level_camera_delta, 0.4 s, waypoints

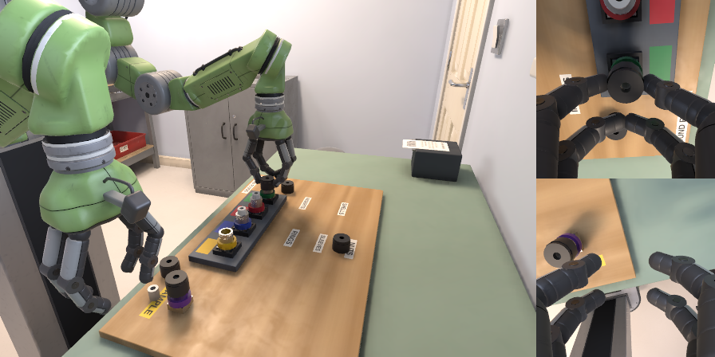R -186 266 314, 0 100 0, -56 0 -83, 40, tips 18 -28 147, 18 28 147, -18 28 147, -18 -28 146. L -1 297 685, -1 100 0, -90 0 44, 25, tips 19 20 147, 18 -21 146, -18 -6 142, -18 6 142. Base. Camera 374, -1 40 91, 100 2 0

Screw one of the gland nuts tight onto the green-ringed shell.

R500500499500500500499t500500500i500500500m500500500r500500500 L509501488500604500485t500482493i500525490m500508496r500492496 B500500500
